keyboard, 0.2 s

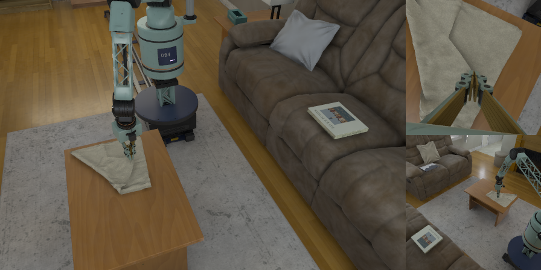R -360 1184 1162, -8 99 10, 81 1 59, 0. Base. Camera 1688, 1 67 75, 100 -1 0

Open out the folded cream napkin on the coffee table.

> a6 r26 s8 k1 q1
